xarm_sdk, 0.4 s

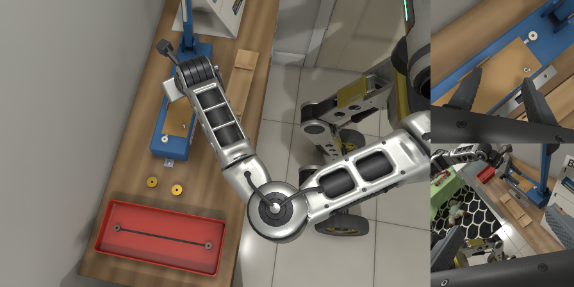R 303 -308 406, 33 79 -52, 83 -50 -23, 110. L 524 45 99, 29 -39 -87, -82 -57 -1, 54. Base. Camera 351 489 847, 10 -38 -92, -99 -11 -6
right.set_servo_cartesian([303.0, -308.0, 406.0, -155.8, -55.3, 38.8])
right.set_gripper_position(850)
left.set_servo_cartesian([523.6, 45.0, 99.3, -179.4, -29.1, -55.3])
left.set_gripper_position(416)
base.move(0.0, 0.0, 0.0)

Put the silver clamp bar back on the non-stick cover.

right.set_servo_cartesian([303.1, -308.1, 405.9, -155.8, -55.3, 38.8])
left.set_servo_cartesian([478.7, 30.7, 95.5, -180.1, -29.7, -18.0])
base.move(-0.2, 0.0, 0.0)
